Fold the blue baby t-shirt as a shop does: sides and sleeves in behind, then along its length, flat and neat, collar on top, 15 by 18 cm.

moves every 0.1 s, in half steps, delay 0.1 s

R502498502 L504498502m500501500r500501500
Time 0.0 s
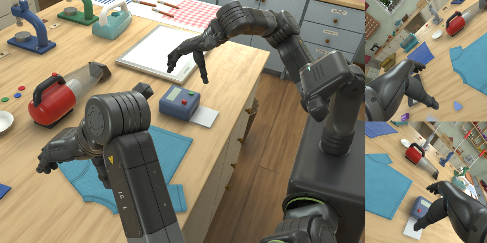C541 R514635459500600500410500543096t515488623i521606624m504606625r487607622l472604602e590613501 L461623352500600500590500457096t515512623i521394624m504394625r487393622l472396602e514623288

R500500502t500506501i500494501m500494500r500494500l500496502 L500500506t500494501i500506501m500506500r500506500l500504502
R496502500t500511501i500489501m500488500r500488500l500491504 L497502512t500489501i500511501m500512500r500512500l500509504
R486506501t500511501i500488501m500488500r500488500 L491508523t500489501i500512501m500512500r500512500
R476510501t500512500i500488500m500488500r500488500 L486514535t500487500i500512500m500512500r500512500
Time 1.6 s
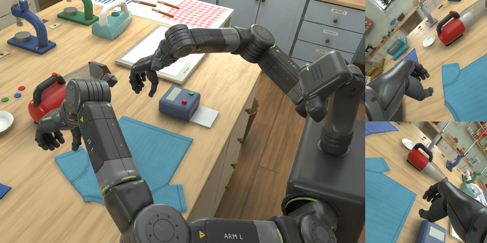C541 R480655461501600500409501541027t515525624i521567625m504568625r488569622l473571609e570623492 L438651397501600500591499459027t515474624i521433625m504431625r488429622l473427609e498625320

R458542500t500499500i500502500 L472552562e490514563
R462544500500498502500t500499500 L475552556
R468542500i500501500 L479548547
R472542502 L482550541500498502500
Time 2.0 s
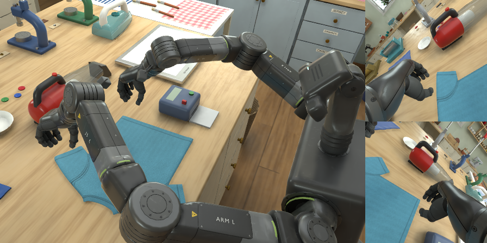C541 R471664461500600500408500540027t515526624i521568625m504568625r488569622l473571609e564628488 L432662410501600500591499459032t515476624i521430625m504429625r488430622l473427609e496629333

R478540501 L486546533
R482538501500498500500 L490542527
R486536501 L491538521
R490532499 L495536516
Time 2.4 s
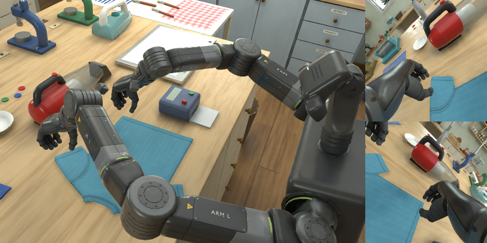C541 R466673461501600500408501539027t515526624i521568625m504568625r488569622l473571609e560632486 L428672417500600500592500460032t515476624i521430625m504429625r488430622l473427609e495634341

R494530500 L497532510502498500500
R498526500 L498528508
R500522500 L500522506500498502500
R502518500500498502500 L502516502
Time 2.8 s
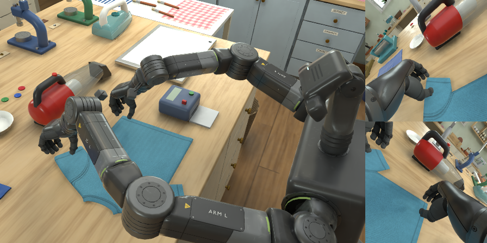C541 R464679461500600500408500539027t515526624i521568625m504568625r488569622l473571609e559636486 L427679419501600500592500461032t515476624i521430625m504429625r488430622l473427609e494638344

R502512502 L502512500
R502508500 L502508500
hold
hold
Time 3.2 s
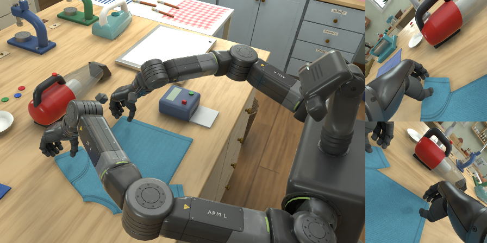C541 R464682461500600500408500538027t515526624i521568625m504568625r488569622l473571609e559637486 L427682419500600500592500462032t515476624i521430625m504429625r488430622l473427609e494639344

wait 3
R504496500 L504496498
L504494498
hold
R504496500 L504496500
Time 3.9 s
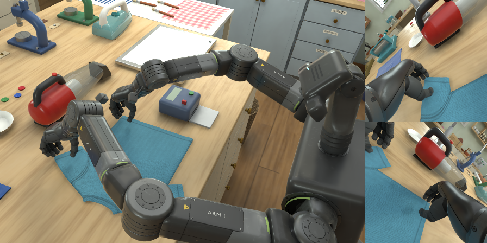C541 R464682461500600500408500538027t515526624i521568625m504568625r488569622l473571609e559637486 L427682419500600500592500461032t515476624i521430625m504429625r488430622l473427609e494639343

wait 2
R502498500
R502504500 L502504500
R502510500 L502510500
R502514500 L504514500
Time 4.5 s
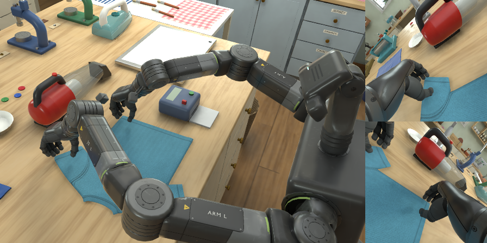C541 R464682461500600500408500538027t515526624i521568625m504568625r488569622l473571609e559638487 L427682419500600500592500461032t515476624i521430625m504429625r488430622l473427609e494639343

R500514502 L504512500
R502510500 L502510500
R502506500 L502506500
R502504500 L504506500
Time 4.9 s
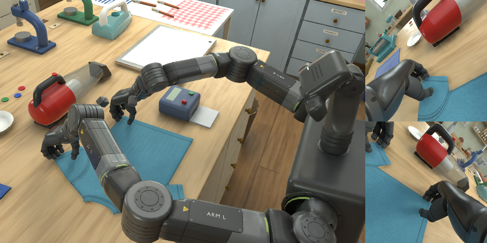C541 R464685461500600500408500538027t515526624i521568625m504568625r488569622l473571609e559639487 L427685419500600500592500461032t515476624i521430625m504429625r488430622l473427609e494641343

R502504502 L504504500
R502504500 L502504500
R502504500 L502504500
R502504500 L504506500
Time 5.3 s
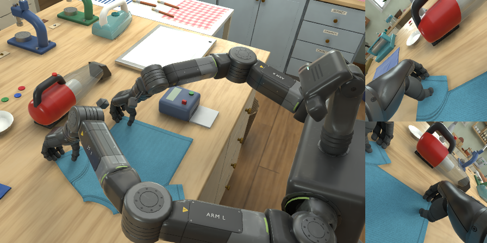C541 R464686461500600500408500538027t515526624i521568625m504568625r488569622l473571609e559640487 L427686419500600500592500462032t515476624i521430625m504429625r488430622l473427609e494642343

R502506500 L504506500
R502506500 L502506500
R502506500 L502508500t500501500m500501500
R502508500
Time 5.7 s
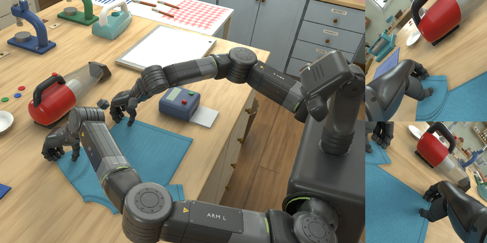C541 R464687461499600500408499538027t515526624i521568625m504568625r488569622l473571609e559640487 L427687419499600500592501462032t515476624i521430625m504429625r488430622l473427609e494642343

hold
L502506500
R502506500t500499501
Rm500501500
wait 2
Rt500503500i500498500m500498500r500497500l500497500 Lt500498500i500503500m500502500r500503500l500503500
R504506500500500498500t500506500i500496500m500495500r500495500l500495500 L504506498t500495500i500505500m500505500r500505500l500505500
R506506500500500496500i500496500r500495500 L508506498r500505500
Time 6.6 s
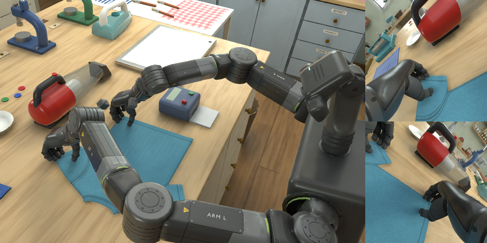C541 R464687461500600500408500538027t515526625i521568625m504568625r488568622l473570609e559640487 L427687419499600500592501462031t515477624i521430625m504430625r488430622l473427609e494642343

R506506500500500496500t500506500i500496500m500495500r500495500l500495500 L508506496t500495500i500505500m500504500r500505500l500505500
R506506498500500496500t500506499i500496500m500495500r500495500l500495500 L508506496t500495500i500505500m500504500r500505500l500505500
R506504498t500506499i500496500r500495500l500495500 L508506496i500505500m500504500r500505500l500505500
R508504500t500506499i500495500m500495500r500495500l500495500 L508506496t500496500i500505500m500504500r500505500l500505500
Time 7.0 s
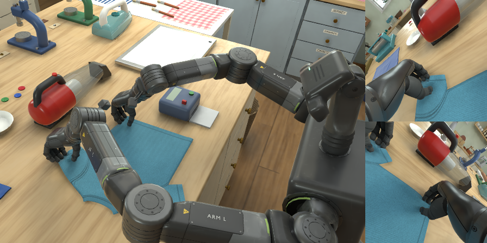C541 R465687461502600499408502538017t515531625i521563625m504562625r488562622l472564609e559640486 L428687419499600501592501461021t515472624i521435625m504436625r488436622l472434609e494642342

R508504500i500495500m500496500r500495500l500495500 L510506495t500495500i500505500m500504500r500505500l500505500
R508504500t500504500i500495500m500496500r500495500l500495500 L510506495t500495500i500505500m500504500r500505500l500505500
R508504498t500504500i500495500m500496500r500494500l500495500 L510506495t500495500i500505500m500504500r500505500l500505500
R508504498i500495500m500496500r500494500l500495500 L508506496t500495500i500506500m500504500r500505500l500505500
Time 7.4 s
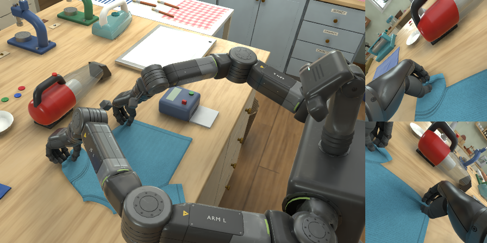C541 R466687460502600499408502538006t515536624i521557625m504557625r488556622l472558609e559640487 L429687418499600501592501462010t515467624i521441626m504441625r488443622l472440609e493642341

R508506500t500504500i500495500m500495500r500494500l500495500 Lt500495500i500506500m500504500r500505500l500505500
R506506500t500504500i500494499m500495500r500495500l500495500 L504506498t500495500i500506500m500504500r500506500l500505500
Rt500505500i500493499m500495500l500496500 Lt500494500i500506499m500505500r500506500l500505500
Rt500506500i500497499m500495500 Lt500493500i500507498m500505500l500505500
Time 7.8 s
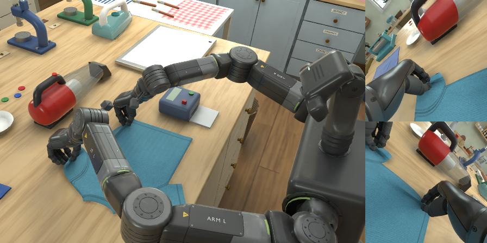C541 R466687460502600499408502538000t515539625i521554626m504553625r487550622l472553609e559640487 L430687418499600501592501461002t515462625i521446626m504445625r488448622l472445609e493642340

Rt501508498i499494498m500497499 Lt500492499i500504499m500505500
Rt502521492i499487495m500494497 Lt500497499i500503499m500506500
Rt504532485i498481492m501491495 Lt501490497i499507498m500503499
Rt504534483i498479491m501490494 Lt502477492i499513495m500505497
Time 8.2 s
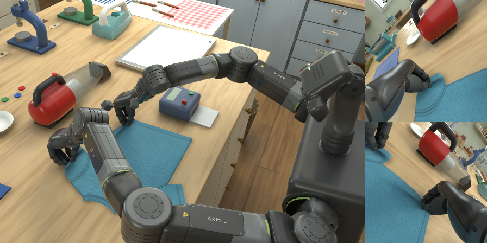C541 R466687460502600499408502538000t515540625i521553626m504551626r487547622l472549609e559640487 L430686418499600500592501461000t515461626i521447626m504449626r488453622l472451609e493642340

Ri497480491 L504508498t504465485i498518492m501507495
Lt504462483i498520491m501509495
hold
Lt504464483
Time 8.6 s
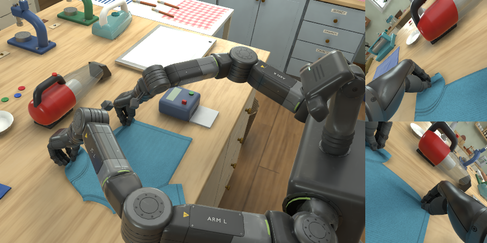C541 R466687460502600499408502538000t515541625i521552626m503551626r487547622l472549609e559640487 L430686418499600500592501461000t515459626i522448626m504449626r488453622l472451609e493642340

hold
R502504502 L502506498
L502502498
R504500500 L502494498
R504496500 L504484498
R506492500 L508472496
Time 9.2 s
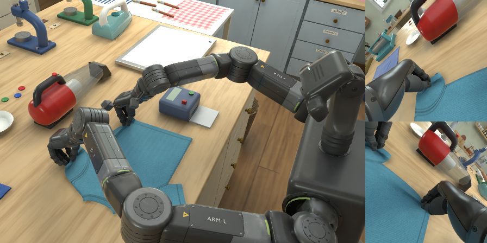C541 R466687460503600499408503538000t515541625i521552626m503551625r487547622l472549609e559640487 L431686418500600500592500461000t514459626i521448626m504449626r488453622l472451609e493642340

R508486500500500502500 L514464493500500502500
R510484497502500506500 L518464493502500506500
R510484497503500510500 L520464493504500508500
R512488497505500514500 L521468491505500510500
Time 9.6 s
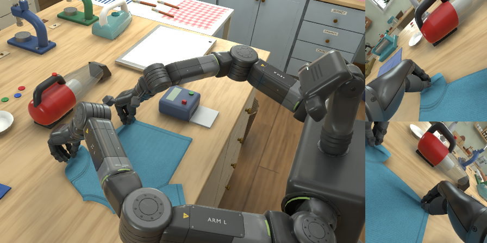C541 R467685460501600500408501538000t515542625i522552626m503550625r487547622l472549609e560638488 L432680417498600501592502462000t514459626i521448626m504449626r488453622l472451609e494639337

R512490497505500516500 L523472491505500512500
R512492495507500514500 L525476490505500512500
R512492495505500514500 L525480490505500512500
R510494497505500512500 L521486491505500510500e503492478
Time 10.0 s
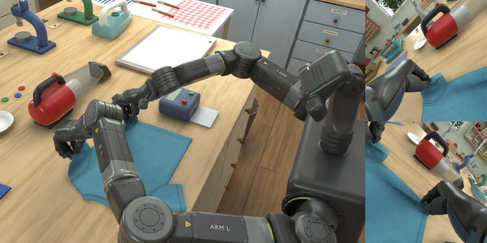C541 R469683459491600504408491538000t515542625i522552626m503550625r487547622l472549609e563638491 L436675415490599504592511462000t514459626i521448626m504449626r488453622l472451609e494637330

R508496500502500508500 L516490495502500506500
R506498498502500504500 L510492497
L506496500500500502500
hold
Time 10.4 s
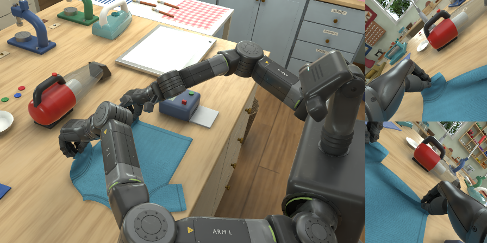C541 R470682459485599506409484538000t515542625i522552626m503550625r487547622l472549609e565638493 L439672414485599506591516462000t514459626i521448626m504449626r488453622l472451609e495635326

hold
hold
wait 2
L502500500
R502498500500500502500
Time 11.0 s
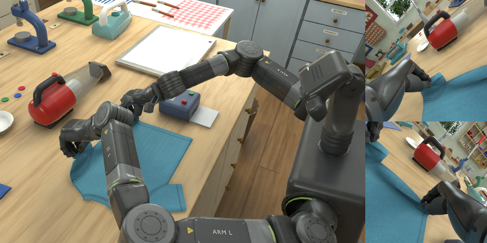C541 R470682459485599506409484538000t515542625i522552626m503550625r487547622l472549609e565637493 L439672414485599506591517462000t514459626i521448626m504449626r488453622l472451609e495635326

hold
hold
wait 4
L504496498
R504496500500500502500 L508494498502500502500
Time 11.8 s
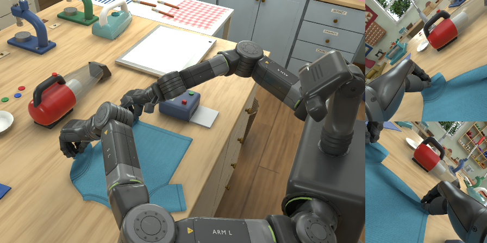C541 R470682459484599506409483538000t515542625i522552626m503550625r487547622l472549609e565638493 L439673414485599506591517462000t514459626i521448626m504449626r488453622l472451609e495636326

R506496500502500506500 L512492495502500506500
R508494498504500508500 L518490495502500508500
R508496498505500510500 L524488493505500512500
R510496497505500514500 L527486490505500514500
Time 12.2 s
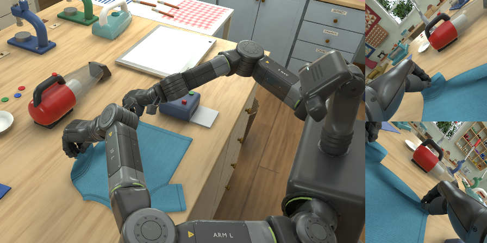C541 R470681458481598508410479537000t515542625i522552626m503550625r487547622l472549609e566638494 L442671413481598508590521463000t514459626i521448626m504449626r488453622l472451609e495636324

R512496497505500516500 L531486486507500514500
R512496497507500516500 L535488486507500516500
R512496497507500516500 L537490486507500516500
R514498495507500518500 L539494486507500518500e506504474
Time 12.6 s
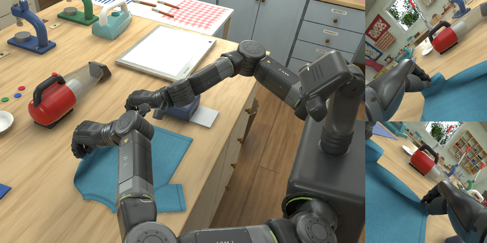C541 R472681458470595512413468536000t514542625i522552626m503550625r487547622l472549609e568638496 L447669410470594513587533464000t514459626i521448626m504449626r488453622l472451609e496636317

R516498495507500520500 L541498484507500518500e506506474
R516500495507502520500 L543502483507500520500e506510474
R514502495507502520500 L543506483507500520500e505518478
R514500495509500519500 L543508483507500520500e505516478
